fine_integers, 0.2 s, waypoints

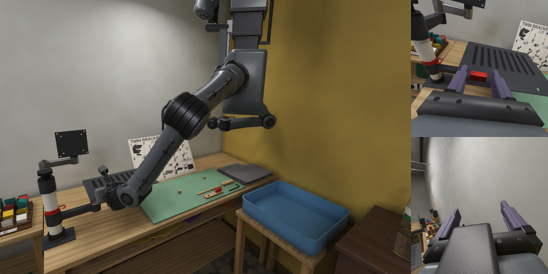R 376 -238 1212, 92 8 39, 6 -100 6, 94. L 497 412 970, 71 -62 -33, -66 -75 0, 53. Base. Camera -27 1059 1394, 19 -95 -26, -98 -20 2
37629,-23766,121172,-17221,-1291,-26053,9400,49746,41152,96969,21305,-7952,15114,5276,0,0,0

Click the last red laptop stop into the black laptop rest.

37604,-23687,121149,-17220,-1275,-26046,9400,48003,42610,98991,21473,-7979,14903,5276,-1,-9,4
